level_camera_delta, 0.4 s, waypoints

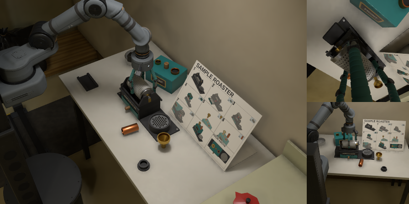R -49 1248 1342, 0 100 0, 84 0 54, 103. Base. Camera 1368, 0 71 71, 100 0 0

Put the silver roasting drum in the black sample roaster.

R500500500500500500513 B500500500
